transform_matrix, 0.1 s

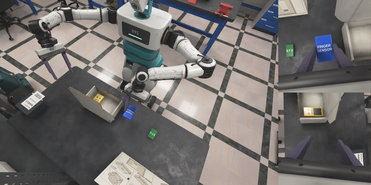R 580 -238 206, 24 36 -90, 96 -22 17, 86. L 541 209 112, 43 1 -90, 1 -100 0, 54. Base. Camera 809 375 847, -48 -22 -85, -50 86 6
right matrix: 0.134 0.962 0.239 0.580 0.906 -0.216 0.364 -0.238 0.402 0.167 -0.900 0.206; gripper: 0.086
left matrix: 0.905 0.011 0.426 0.541 0.009 -1.000 0.008 0.209 0.426 -0.003 -0.905 0.112; gripper: 0.054
base: 0.000 0.000 0.000

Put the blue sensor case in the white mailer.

right matrix: 0.134 0.962 0.239 0.580 0.906 -0.216 0.365 -0.238 0.403 0.167 -0.900 0.206
left matrix: 0.905 0.010 0.425 0.542 0.010 -1.000 0.002 0.148 0.425 0.003 -0.905 0.112; gripper: 0.048
